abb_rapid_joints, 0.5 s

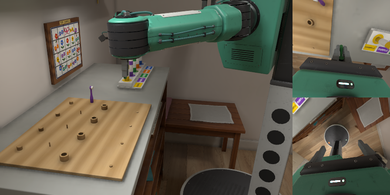R joints 117 46 -75 138 -52 97 -83, 302 -157 337, 0 0 -100, 0 -100 0, 110. L joints 81 69 -83 124 86 -91 77, 463 326 117, 0 1 -100, 38 -92 -1, 12. Torso joints 647. Base. Camera -154 1152 426, 49 -79 -38, -85 -53 2
T_ROB_R: MoveAbsJ [117.2,45.5,-75.3,137.7,-51.7,97.4,-82.7], vmax, fine, tool0;
T_ROB_R: g_MoveTo 110.0;
T_ROB_L: MoveAbsJ [81.2,68.9,-83.3,124.2,86.0,-90.7,77.5], vmax, fine, tool0;
T_ROB_L: g_MoveTo 11.9;
Set_torso [647.2];
Set_base [0.0,0.0,0.0];

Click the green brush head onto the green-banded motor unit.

T_ROB_R: MoveAbsJ [117.1,45.6,-75.4,137.9,-51.8,97.3,-82.7], vmax, fine, tool0;
T_ROB_L: MoveAbsJ [84.1,48.6,-83.7,122.3,87.5,-93.7,96.5], vmax, fine, tool0;
T_ROB_L: g_MoveTo 0.0;
Set_torso [648.5];
Set_base [-0.2,0.1,0.0];
